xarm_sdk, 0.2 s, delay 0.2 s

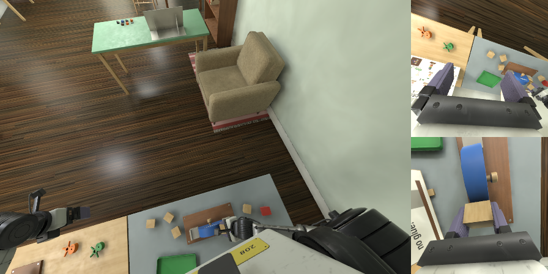R 40 -63 137, 6 42 -90, 99 -13 0, 43. L 341 450 437, 0 0 -100, 0 -100 0, 94. Base. Camera 215 -23 1009, 38 -16 -91, -39 -92 0
right.set_servo_cartesian([40.0, -63.2, 137.0, -179.9, -25.2, 82.4])
right.set_gripper_position(393)
left.set_servo_cartesian([341.4, 450.1, 436.6, -180.0, 0.0, 0.0])
left.set_gripper_position(850)
base.move(0.0, 0.0, 0.0)

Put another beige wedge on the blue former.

right.set_servo_cartesian([40.8, -63.4, 126.0, -179.9, -25.1, 82.4])
right.set_gripper_position(306)
left.set_servo_cartesian([341.5, 450.0, 436.6, -180.0, 0.0, 0.1])
